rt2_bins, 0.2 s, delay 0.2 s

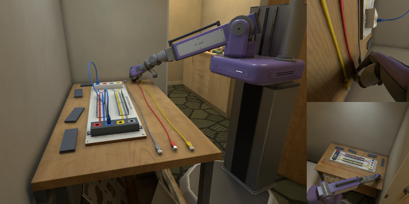R 410 -545 6, -10 -75 -66, 99 -9 -6, 0, tips 16 41 122, 15 64 122, 6 35 80, -8 29 68, -16 31 59. Base. Camera 853 762 349, -38 -86 -35, -91 41 0

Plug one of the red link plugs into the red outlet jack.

0 127 127 133 131 154 133 255 128 128 128 128 128 128 128 128 127 128 128 128 128 128 128 128 128 128
